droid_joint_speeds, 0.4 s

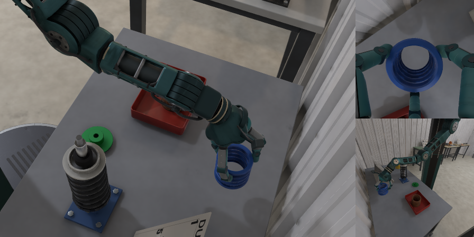R joints 70 42 48 29 -39 125, 325 -606 146, 4 -37 -93, -81 53 -25, 76, tips 0 -47 152, 38 22 152, -42 24 153. Torso joints 697. Base. Camera -132 -818 986, 43 38 -82, 73 -67 7

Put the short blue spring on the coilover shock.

[0.00, 0.00, 0.01, 0.00, 0.00, 0.00, 0.59, 0.000, 0.000, 0.000, 0.000, 0.000, 0.000, 0.000, 0.000, 0.000, 0.083, 0.000, 0.000, 0.000]
